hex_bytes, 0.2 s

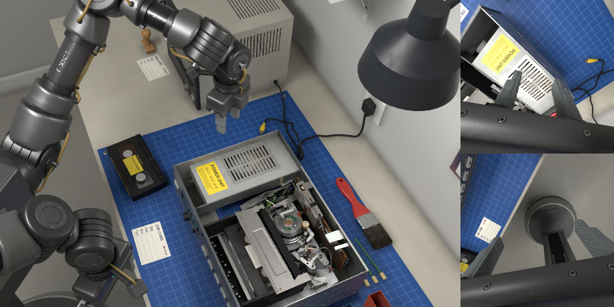R -213 932 388, 0 100 0, -37 0 -93, 110. L -2 959 832, -1 100 0, 56 1 83, 47. Camera 1184, 0 79 61, 100 0 0

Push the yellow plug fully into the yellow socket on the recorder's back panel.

8007FF8008008007FF00068D9B58D47FA807A2CAEF
